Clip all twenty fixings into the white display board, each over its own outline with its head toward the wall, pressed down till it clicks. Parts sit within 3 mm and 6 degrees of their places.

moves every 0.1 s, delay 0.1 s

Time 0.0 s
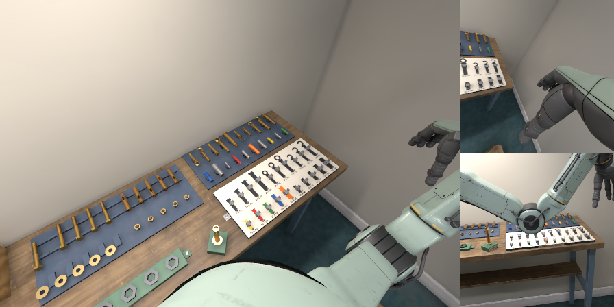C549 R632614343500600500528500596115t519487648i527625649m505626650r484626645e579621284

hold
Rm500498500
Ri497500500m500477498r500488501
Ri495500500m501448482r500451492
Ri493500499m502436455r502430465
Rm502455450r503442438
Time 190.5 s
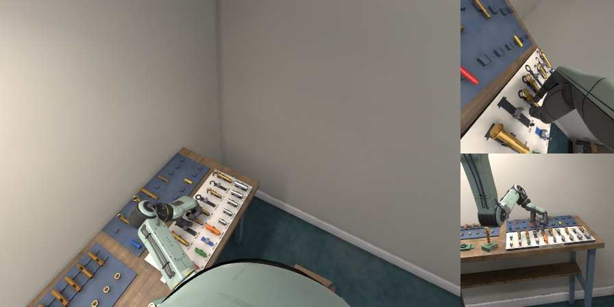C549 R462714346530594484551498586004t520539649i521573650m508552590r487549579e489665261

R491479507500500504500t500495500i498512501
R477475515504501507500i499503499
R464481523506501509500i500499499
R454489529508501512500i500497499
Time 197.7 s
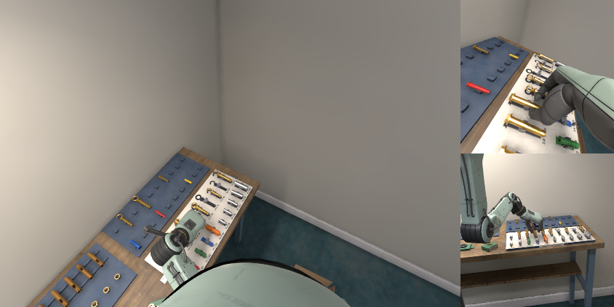C549 R458713339484598512555498583010t519535648i521577650m508552587r487548579e508667238

R480493494482494487500m500500503
R485500495487496491500
R494504498
R501508499
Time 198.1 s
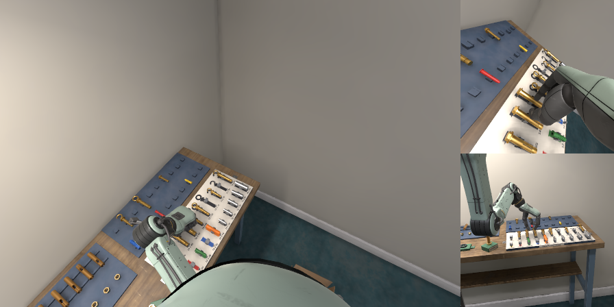C549 R453713336496600494551507586010t519535648i521577650m508552589r487548579e501667247

R503510499
R503514498
R502517498
Ri499504502
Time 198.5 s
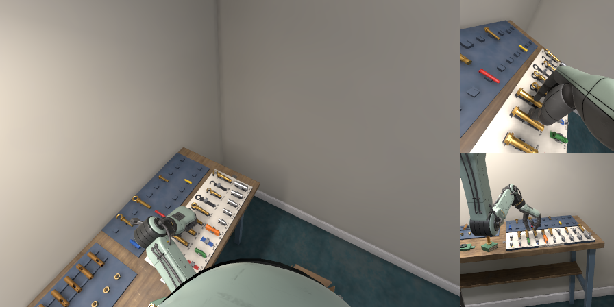C549 R453714338496600497551505586008t519535648i521572648m508552589r487548579e500667248

Ri499506503
R500516496i499508503
hold
R500514496i498510503
R500503496i498511503
R499491498t501501500i499507502
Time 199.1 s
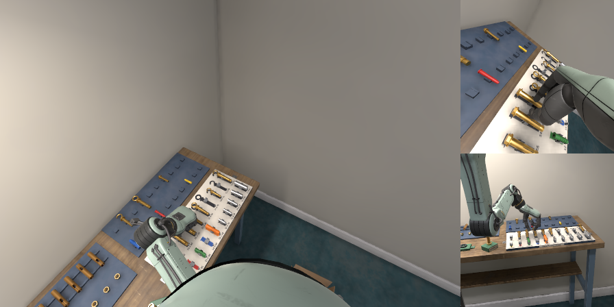C549 R453713337496600497551505586008t519535648i521573649m508552589r487548579e500667247

R491484505498500498500i499503500
R480482514500500497500t500501500i500497499
R470488520501501496500
R462494526501502495500
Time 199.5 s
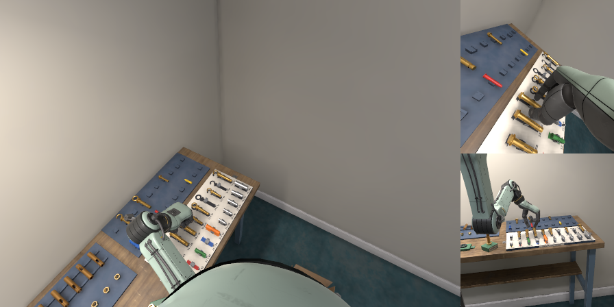C549 R448707340499600495551504586009t519536648i521577650m508552590r487548579e492666255

R458499528502501495500
R459503528502501495500
R464507524502501495500
R469510520502501496500
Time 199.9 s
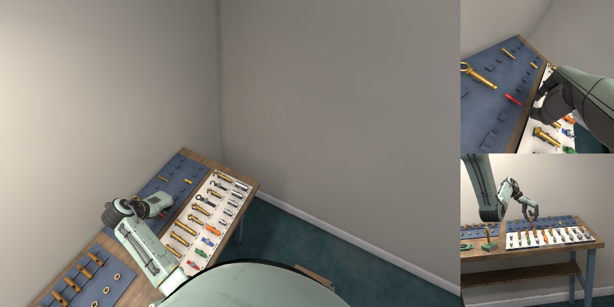C549 R431708352508600497554498584009t519536648i521576650m508552589r487548579e475659269

R479513514
R489513507501500500500
R497509503501500500500
hold
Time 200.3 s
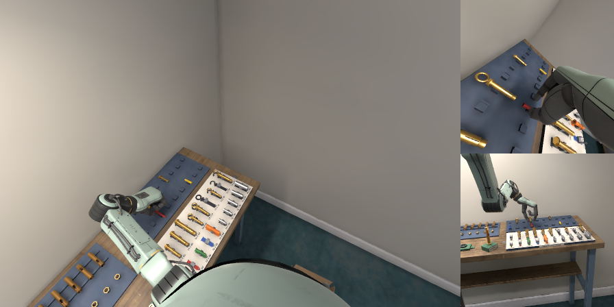C549 R423713357511599499554495584009t519536648i521576650m508552589r487548579e469656274

hold
hold
hold
R500508500
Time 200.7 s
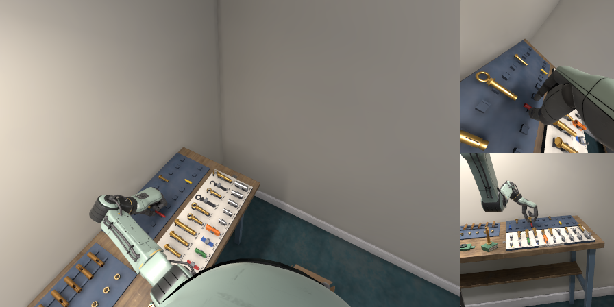C549 R423713358511599499554495584009t519536648i521576650m508552589r487548579e469656274

R500514500
R500515500
R499512500i500498500
R500507500t500503500i500495500
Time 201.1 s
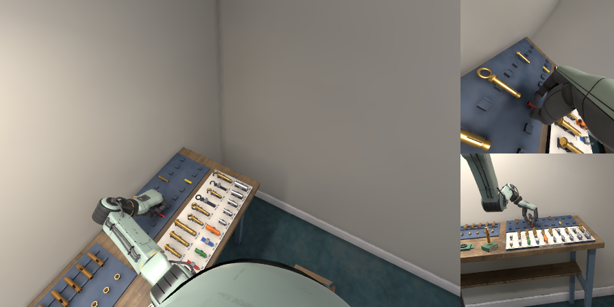C549 R423719358511599499554495584009t519536648i521576650m508552589r487548579e468656274

R500504500
Rt500504500i501495500
Rt500503500i501495500
Rt500503500i501495500
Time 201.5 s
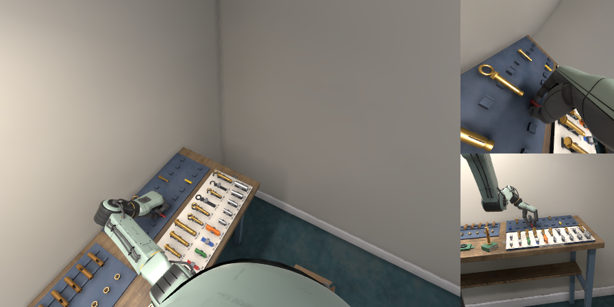C549 R423720358511599499554495584003t519540648i521571650m508552589r487548579e468656274

Rt500503501i500499500
Rt500504500
Rt500502499i500495499
Rt500506498i501489497m500500497r500500498
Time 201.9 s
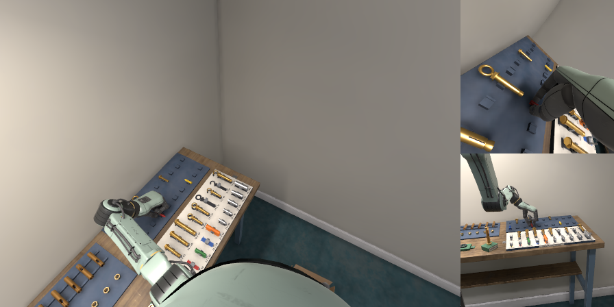C549 R423720358511599499554495584000t520542649i522569651m508552589r487548579e468656274

Rt501510496i503485495m500500496r500500496
R501499499t501511496i502487495
R503489496t501511497i502489497m500500496r500500497
R507477492t501507498i501494498m500500496r500500497
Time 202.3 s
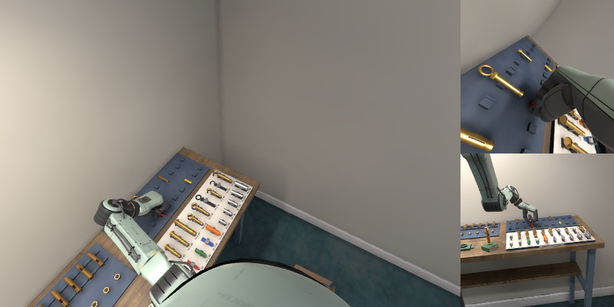C549 R423719357511599499554495584000t519542648i522565650m508552586r487549576e469656273

R514473482i501494498m500500496r500500497
R521474473i501492497m500500496r500501497
R528478466t501509498i501491497m500500496r500501497
R533483460t501510497i501490496r500501497
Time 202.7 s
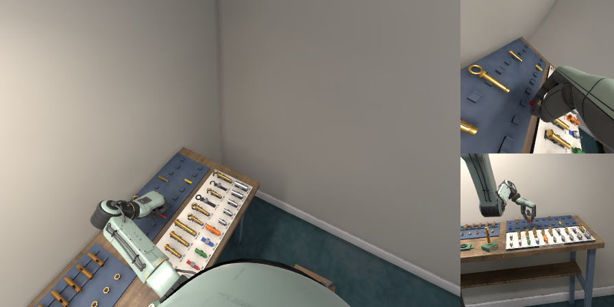C549 R430708349511599500554494584000t519542648i522566650m508553580r487549572e479662264

R536489455t502512497i502489496m500501497r500501497
R537494453t502513496i502487496
R537499453m500501498r500501498
R537503453r500501499
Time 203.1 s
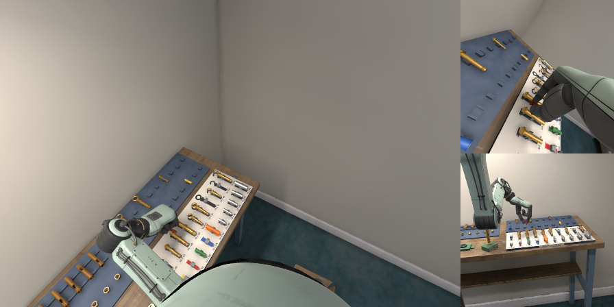C549 R445703329510599500554494584000t519543648i522566650m508554577r487550568e496667249

R536508456
R532514461
R524518470
R514518482
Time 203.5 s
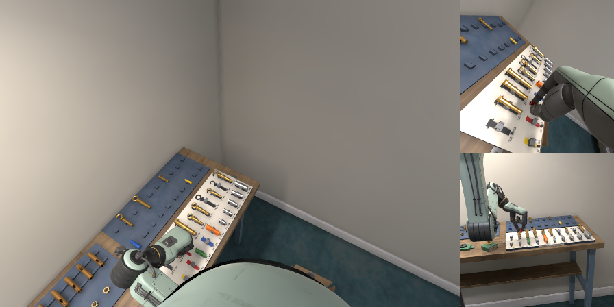C549 R460708311511599500554494584000t519543648i522566651m508554576r487551568e514667237

R506514493t502510497i502489496
R502507498t501506498i501493497
R500502500t501505499i501495498m500500501r500500501
R500500500499500500500
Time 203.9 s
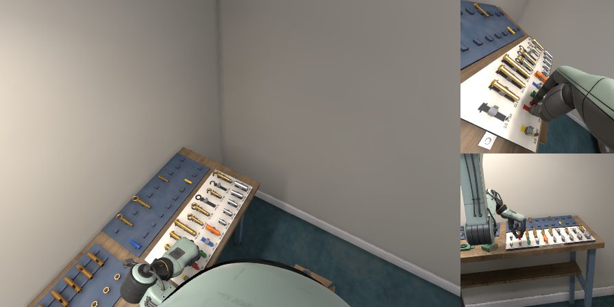C549 R463712307511599500554494584000t519542648i522566650m508554576r487551568e517666235

Rm500500502r500500502
hold
hold
R500506501501503501500
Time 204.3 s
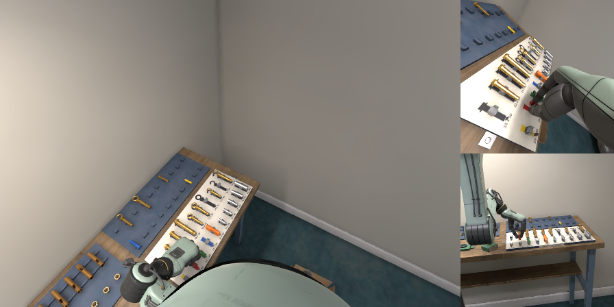C549 R462712307511599499554495584000t519542649i522566650m508554578r487551570e516666235

R501512501501506502500
R501512501501504502500
R500509501m500499501r500499501
R501506500i501495499m500499502
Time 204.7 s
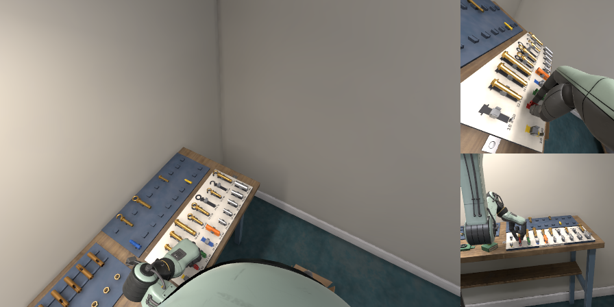C549 R463717308509600500559495581000t519542649i522566650m508554578r487551570e516666235

R501502499t501504499i500497499m500500501
Rt500501500i500499500m500501500r500501500
R500500500t500499500i500500499m500501499r500501499
hold
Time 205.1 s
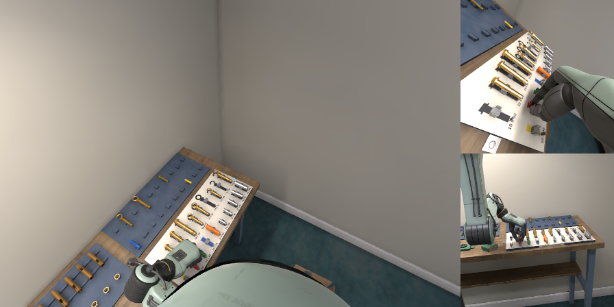C549 R463718308509600500559495581000t519541649i522567651m508554579r487551570e516666235

Rt500499500i500501500m500500499
Rt500499500
Rt500497500i499503500
Rt500496500i499504500
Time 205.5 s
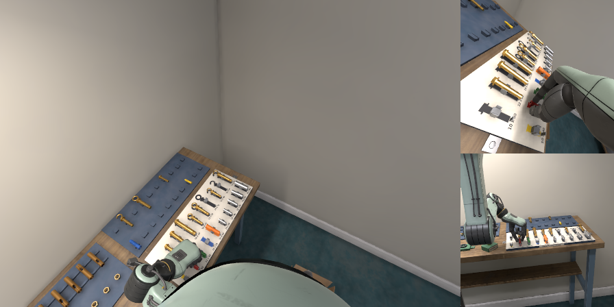C549 R463718308509600500559495581003t519539649i522569650m508554578r487551570e516666235

Rt500498500i499505500m500499503r500499503
Rt501500500m500499506r500498506
Rm500501505r500498507
Rt500501500m500502504r500499506
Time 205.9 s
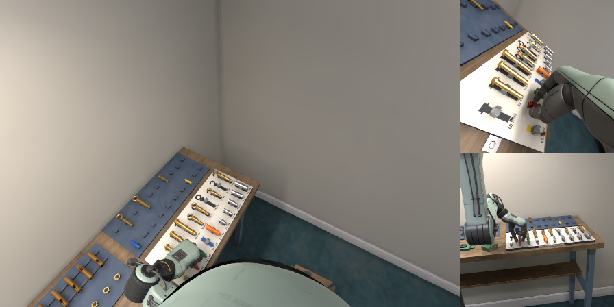C549 R463718308509600500559495581007t519538649i521573650m508553583r487549575e516666235

Rt500501500m500500503r500499504
Rm500500503
hold
R500499500m500500502
R501491499499499500500
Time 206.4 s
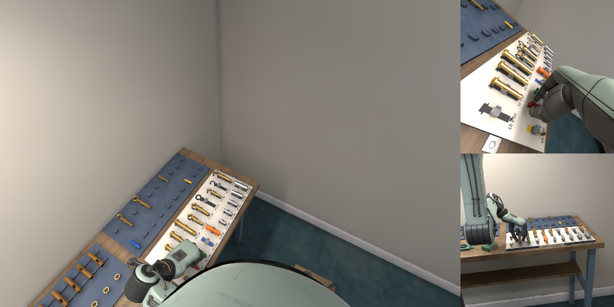C549 R463718308509600500559495581006t519538649i521574650m508554587r487548579e516666235

R501483496499496501500m500499501
R503486487499494501500m500499501r500500501
R505494479498494501500m500499501
R504501484498496501500m500499501
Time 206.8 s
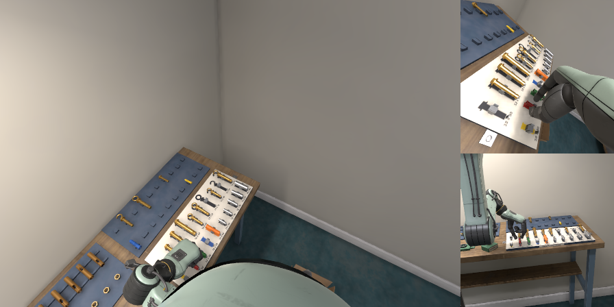C549 R464713304508600499553497584006t519539649i521574650m508553589r487548580e522665233

R502505494
R500509499
R501512500
R502514499
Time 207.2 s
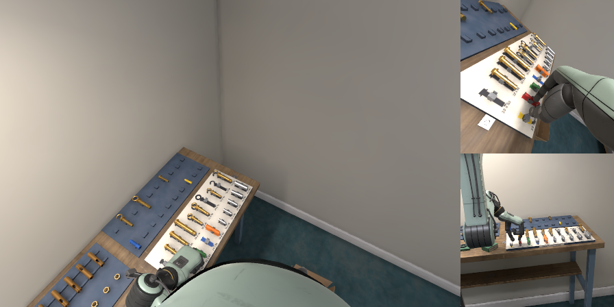C549 R464714301507600498551498586005t519539649i521572650m508552589r487548580e523665232

R502518499i500503501
R502518498
Ri499505502
Ri499506502
